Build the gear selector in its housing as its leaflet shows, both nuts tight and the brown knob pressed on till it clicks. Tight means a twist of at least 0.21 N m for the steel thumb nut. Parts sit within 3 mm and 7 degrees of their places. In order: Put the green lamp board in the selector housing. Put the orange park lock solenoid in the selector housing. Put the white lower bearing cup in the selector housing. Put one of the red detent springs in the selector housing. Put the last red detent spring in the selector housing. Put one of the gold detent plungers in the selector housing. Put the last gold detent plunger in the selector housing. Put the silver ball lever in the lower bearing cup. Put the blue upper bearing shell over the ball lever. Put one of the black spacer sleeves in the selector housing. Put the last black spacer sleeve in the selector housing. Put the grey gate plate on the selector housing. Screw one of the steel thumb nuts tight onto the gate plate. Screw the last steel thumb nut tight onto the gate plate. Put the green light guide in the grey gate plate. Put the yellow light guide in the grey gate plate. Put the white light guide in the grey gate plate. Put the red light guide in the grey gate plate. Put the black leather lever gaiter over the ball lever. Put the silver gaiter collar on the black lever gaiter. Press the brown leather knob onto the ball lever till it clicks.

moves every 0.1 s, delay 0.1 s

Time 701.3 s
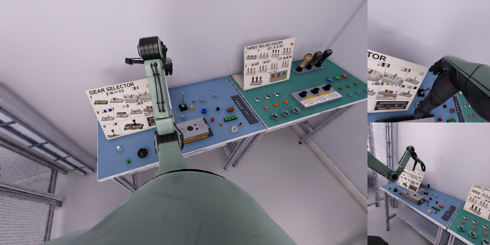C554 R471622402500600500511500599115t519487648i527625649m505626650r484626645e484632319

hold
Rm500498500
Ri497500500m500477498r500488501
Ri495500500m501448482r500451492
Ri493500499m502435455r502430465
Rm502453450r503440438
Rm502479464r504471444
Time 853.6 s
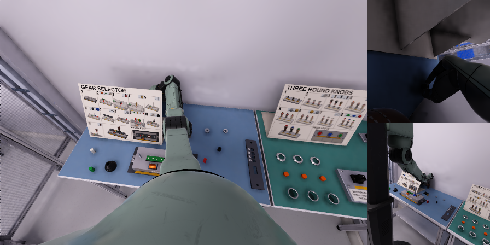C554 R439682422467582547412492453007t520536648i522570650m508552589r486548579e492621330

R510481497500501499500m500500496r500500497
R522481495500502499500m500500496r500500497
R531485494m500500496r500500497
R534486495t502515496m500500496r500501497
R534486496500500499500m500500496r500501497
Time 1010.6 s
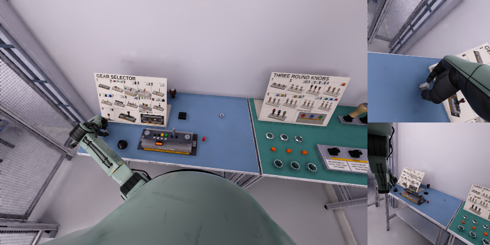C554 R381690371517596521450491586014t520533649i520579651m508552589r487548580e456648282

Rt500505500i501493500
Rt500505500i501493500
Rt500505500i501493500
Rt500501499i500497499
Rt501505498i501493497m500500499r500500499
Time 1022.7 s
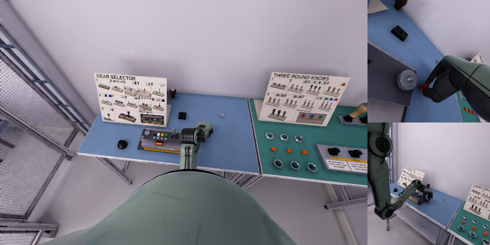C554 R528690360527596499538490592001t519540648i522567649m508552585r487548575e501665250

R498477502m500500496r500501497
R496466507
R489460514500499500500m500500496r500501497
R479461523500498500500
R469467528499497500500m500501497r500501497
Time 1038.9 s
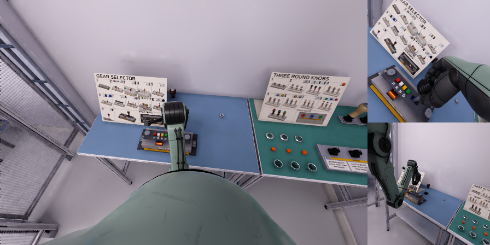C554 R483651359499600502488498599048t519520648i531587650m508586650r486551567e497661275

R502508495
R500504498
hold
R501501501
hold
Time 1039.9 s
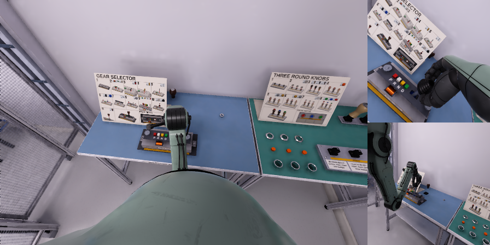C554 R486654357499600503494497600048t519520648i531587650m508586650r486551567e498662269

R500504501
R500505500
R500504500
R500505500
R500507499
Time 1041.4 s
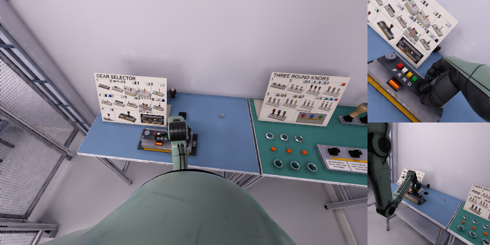C554 R486675357498600502494498600048t519520648i531587650m508586650r486551567e499665254

R500503500
R500501500
R500500500
hold
Rt500506499m500498499
Rt500502500i500499500m500499500
Rt500499500i500501500m500501500
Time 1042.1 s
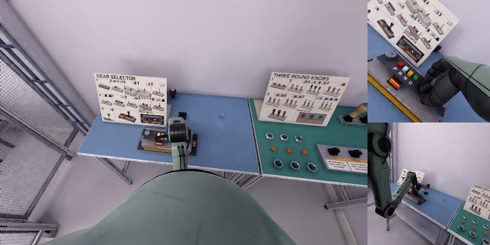C554 R486676357498600503494497600048t519520648i531587650m508586650r486551567e500665253

hold
Rt500499500i500501500m500501500
Rt500499500i500501500m500501500
Rt500497500i500503500m500504500
Rt500494500i500509500m500509500r500499504
Rm500509500r500499506
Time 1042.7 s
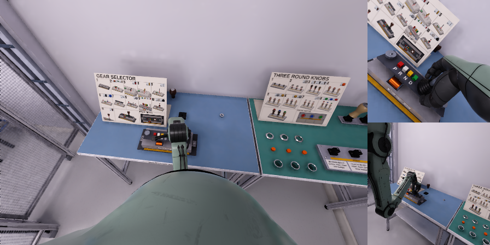C554 R486676357498600503494497600054t519517648i531590650m508590650r486551567e500665253

Rt500497500r500499508
Rt501500500r500499507
Rr500499506
Rt500501500r500499504
hold
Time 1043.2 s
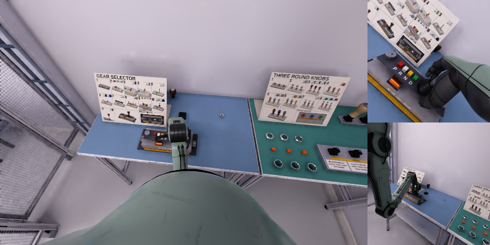C554 R486676357498600503494497600065t520514648i531597650m508597650r486549578e500665253

R501498500
R508493500
R515487501
R520484502
R520484502
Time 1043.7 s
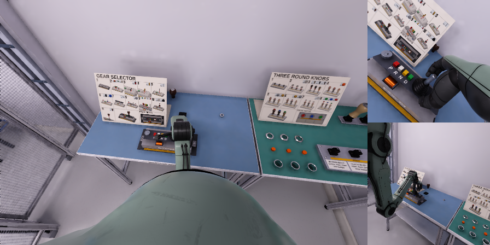C554 R490672357498600503494497600064t519514648i531597650m508597650r486549579e500665254

R512490500
hold
hold
hold
Ri499502500m500499500
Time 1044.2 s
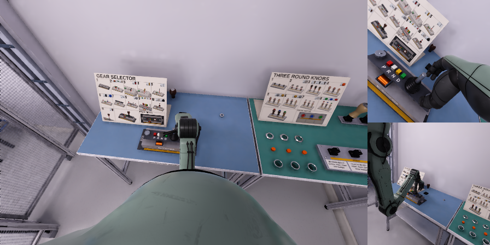C554 R495669357498600503494497600064t519514648i531597650m508598650r486549579e501665258

Rt500494501i497509501m499488497
Rt500484501i494517501m498465476
Rt500478500i491523499m499458453
Rt501483499i493514498m501472452
Rt501488498i495510497m501489469
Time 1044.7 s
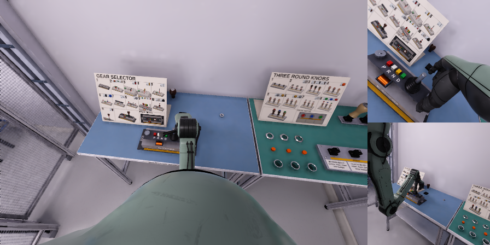C554 R495669357498600503494497600074t519495649i523619650m507557614r486549579e501665258

Rm501499486
Rt500496499m500499493
Rm500500495
hold
hold
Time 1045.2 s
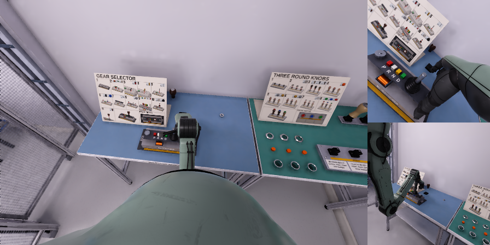C554 R495669357498600503494497600083t520487647i520625648m507553590r486549579e501665258

hold
R513500502500502502500t500502501i500491502
R528500505500505503500t500506501i500488502
R541500513499507503500t500509501i500486501
R548501520499507504500t500511501i500488500
R550501526500507504500t500509501i500489500
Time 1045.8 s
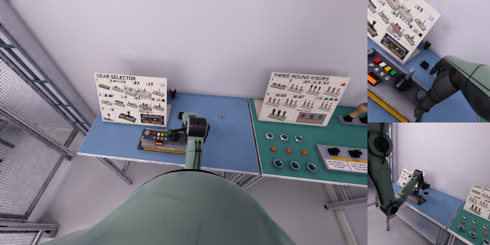C554 R505669360495600502501498600073t520491648i520613650m507553590r486549579e503664261

R550501530500508503500t500506499i500490495
R549502532500508503500t499505498i500490489
R547503533500507503500t499507499i501490484
R546505535501507503500t500509499i502491485
R545506537501507503500t500509495i502491491
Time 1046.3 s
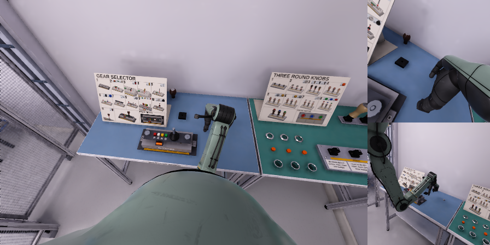C554 R532670376487599502514500599050t519505649i520594639m507553590r486549579e513659277

R543509538501507503500t501511488i501496497
R541512538501506502500t502511482i501497500
R537519537501506502500t502511485
R533525535501505501500t501507494i500499500
R523531528502504500500t499500503i500497499m500500499
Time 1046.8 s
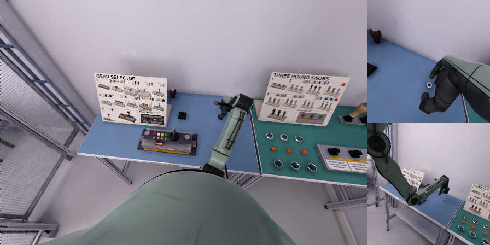C554 R555676397480598504525501597028t522522632i523586631m507553590r486549579e526650293

R514535519t499497502i499500500m501500500
R506532509t501500497
R501524503501501499500t501503495i500501500
R498515501
R498507500t500501499m499500500
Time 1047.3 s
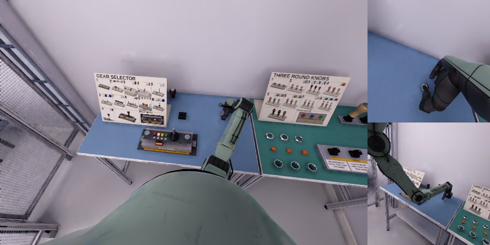C554 R563692406479598505529501596026t522524629i522585631m508553590r486549579e529646298

Rt500502499i500497499m499500499
Rt500501500i500500501m499500500
Ri500499500
Rt500500501i500501501m500500501
Ri500501500
hold
R500500500
hold
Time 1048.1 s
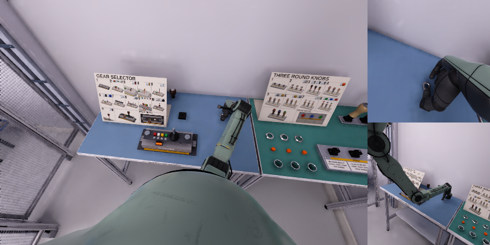C554 R563694406480598506529500596023t522527629i523585631m507553590r486549579e529647297

hold
R500501501
R499503502
R499504502
R500504501
R500504500
R500505499
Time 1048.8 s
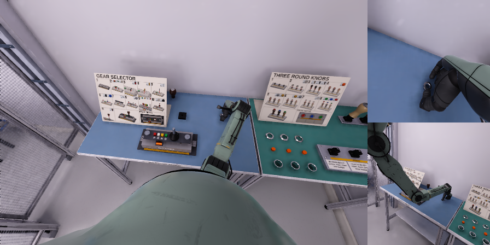C554 R563696407480598506529500596023t522527629i523585631m507553590r486549579e529646298

R500505499
R500504500
R500504500
R500505500
R500505500
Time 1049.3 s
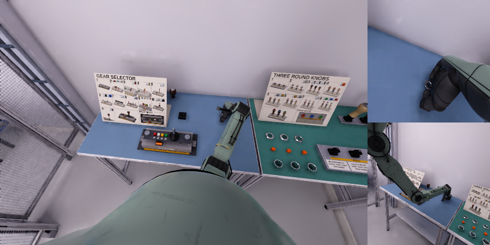C554 R563699407480598506529500596023t522527629i523585631m507553590r486549579e529646297

R499504500
Rt500501500
R500504500500499500500
hold
R500500500
